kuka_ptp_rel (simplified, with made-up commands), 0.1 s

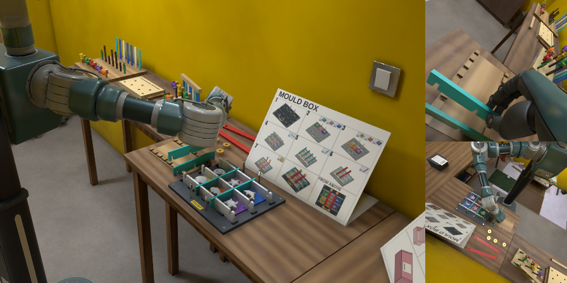R joints 71 68 -87 97 113 -54 -60, 490 -232 85, 0 -1 -100, 23 97 -1, 1, tips 16 38 124, 24 55 125, 6 54 126, -10 42 57, -22 41 52. Torso joints 705. Base. Camera -521 -1031 833, 71 50 -50, 59 -81 2

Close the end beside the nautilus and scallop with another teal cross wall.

PTP_REL {A1 -0.66, A2 2.55, A3 0.99, A4 -0.19, A5 1.69, A6 -1.13, A7 -2.61}
GRIP(0.0)
